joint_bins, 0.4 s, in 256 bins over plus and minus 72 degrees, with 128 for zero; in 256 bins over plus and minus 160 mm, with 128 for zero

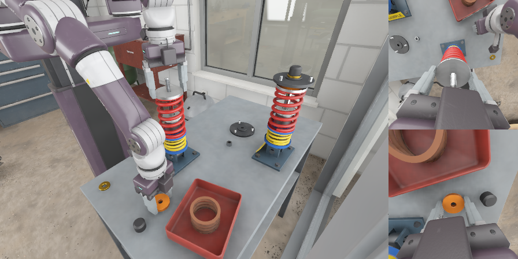R joints -9 92 17 35 0 36 0, 536 -116 15, -1 0 -100, 16 -99 0, 51. L joints -21 30 34 84 0 31 0, 442 39 267, 0 0 -100, -36 -93 0, 80. Torso joints 828. Base. Camera 838 -279 479, -57 59 -57, 74 67 -4

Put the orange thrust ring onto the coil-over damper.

128 96 142 151 128 123 127 111 128 128 128 128 128 128 128 255 128 128 128 128
